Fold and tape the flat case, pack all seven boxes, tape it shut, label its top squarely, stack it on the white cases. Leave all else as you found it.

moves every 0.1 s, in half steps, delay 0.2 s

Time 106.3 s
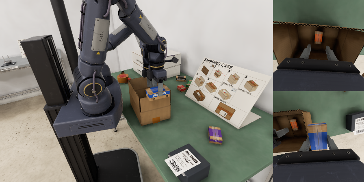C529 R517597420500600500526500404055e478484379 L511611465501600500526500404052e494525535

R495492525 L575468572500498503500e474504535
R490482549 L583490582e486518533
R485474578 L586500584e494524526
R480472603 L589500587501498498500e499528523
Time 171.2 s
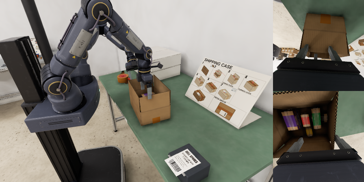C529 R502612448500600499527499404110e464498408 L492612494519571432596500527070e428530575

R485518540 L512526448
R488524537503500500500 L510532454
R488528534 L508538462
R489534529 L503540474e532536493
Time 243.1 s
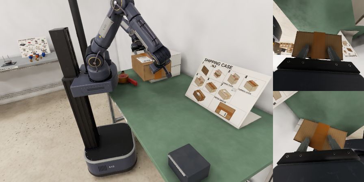C529 R526588481503560580414542472066e482497466 L503588547523565428595501531066e451516646

R508462613506494499500 L516462578e439526536
R508470613506492499500 L516470578497496497500e446526531
R509476614 L515478580497496497500e454528524
R510482617 L515486582497496497500e458530522
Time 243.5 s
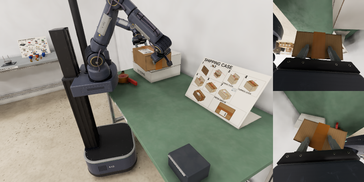C529 R530580503501560580414542470066e475491475 L507579569525565428594501533067e432523658

R508488619504492501500 L515490582497496497500e466530519
R509492614 L515494580497496497500e473528517
R508494616 L516496581497496497500e479526513
R508494616506494499500 L515496582e484530513
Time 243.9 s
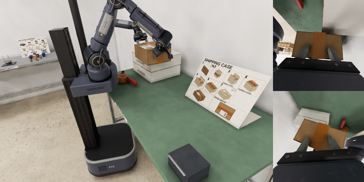C529 R534578522500560580415542468066e476490481 L510578587526565428594501535067e425527661

R508494616506492499500 L516496581497496497500e488526511
R508492613 L516496578e495524509
R507492614 L515494580497496497500e496522507
R507494614504494501500 L513494581e502522507
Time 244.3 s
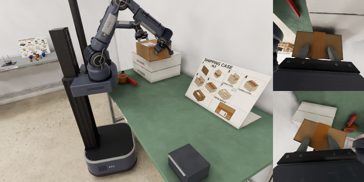C529 R538578543498560580415542467066e478492491 L513578608527564428593501536067e420532664

R507492614504492501500 L516494581498496499500e508522506
R509492614 L517496579e516522506
R507492614506494499500 L517496579497496497500e522522505
R506492612506494499500 L516494578e523522503
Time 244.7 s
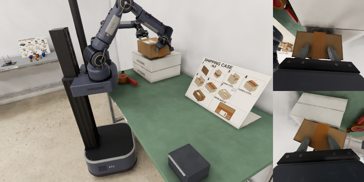C529 R543578567496560580416541465066e482498504 L516578631529564429592501538067e421538665

R507492614 L516492581498496496500e533524504
R507492614506494499500 L517494579e540524502
R506490609 L517494576498498499500e548526498
R502490592506494502500 L516494560498498499500
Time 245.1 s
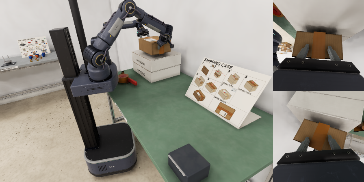C529 R546579585495560580417542464066e484503513 L518578649530564430592500540067e425541666

R498490571 L512494539
R492490540506496499500 L508492509
L505492491
R486488514
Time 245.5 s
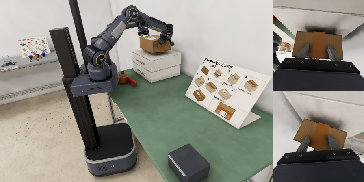C529 R549579600494560580417541463066e487512522 L521579663531564430591501541067e433545665

hold
L506492484497500497500
hold
R489498514 L505498481
R489516514 L504518483
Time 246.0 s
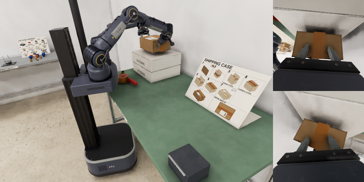C529 R549579600494560580417542463066e487512522 L520579664531564430591500541067e434545665

R490530515504496501500 L504532483497498497500
R490526515 L504528483
R489514514 L504516483
R487504513 L504506483
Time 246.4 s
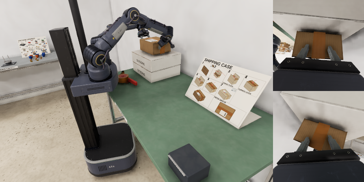C529 R550584600493560580417541462066e489514523 L520584664532564431591501542067e433547666

R487502513 L505504481
R487502513
hold
hold
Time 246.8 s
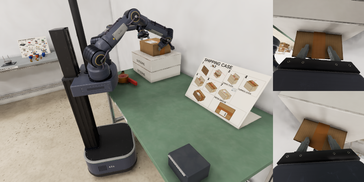C529 R550586600493559580418542462066e490516523 L520586664533564430591500542067e432548666

R492500506 L503500490
R494500501 L500500497
R499498492502498501500 L495498506
R504490480 L490490515
R509456474 L486456520
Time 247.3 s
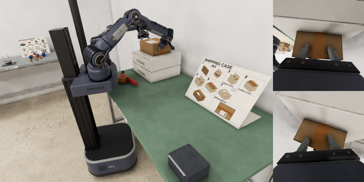C529 R550586600492558581418542462066e491516522 L520587664533563430591500542066e433549666

R509424474e487474487 L486422520e518474491
R508406475e482470488 L488406518e523468488
R507402479e485472487 L489404517e531466484
R507400479e487476484 L490400515e539464481
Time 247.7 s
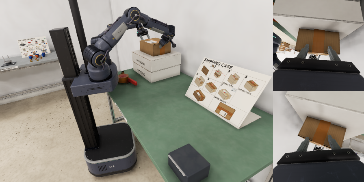C529 R551578596492558581418542462066e490513520 L518578668533563430591500542066e434545665

R507408479e490482487 L490406512e548468477
R503442487 L493442505
R499476494 L497478500
hold
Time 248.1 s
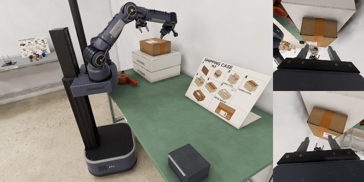C529 R553558592492558581418542462066e486507516 L516558672533563430591500542066e440538661

hold
L497498495
hold
R498498496
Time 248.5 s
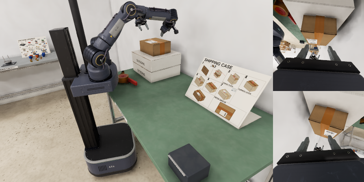C529 R553555592492558581418542461066e486506516 L516555673533563430591500542066e442537661

R498498493
hold
hold
hold
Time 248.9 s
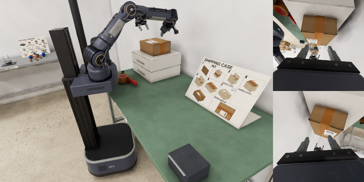C529 R553555591492558581418542462066e486506516 L516555673533563430591500542066e442537661

hold
hold
hold
hold
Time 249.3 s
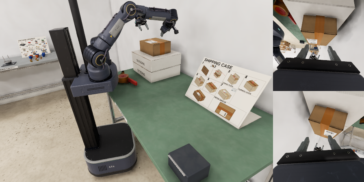C529 R553555591492558581418542462066e486506516 L516555673533563430591500542066e442537661

hold
hold
hold
hold
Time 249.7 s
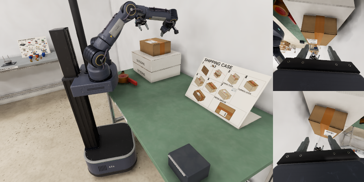C529 R553555591492558581418542461066e486506516 L516555673533563430591500542066e442537661

done
